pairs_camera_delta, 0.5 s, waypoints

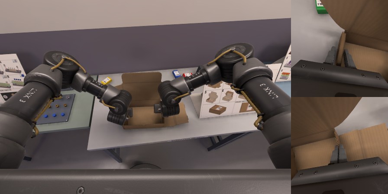R 98 71 727, -2 12 99, 100 -3 2, 2. L -127 85 736, -3 2 100, 100 -5 3, 28. Base. Head 0 54. Camera 687, 0 -58 -81

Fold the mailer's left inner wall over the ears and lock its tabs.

R: position x=+1 y=+0 z=+2 rotation rx=-0.2 ry=+0.3 rz=+0.2 grip=-2 | L: position x=-13 y=-1 z=-2 rotation rx=-0.1 ry=-0.3 rz=+0.1 grip=-1
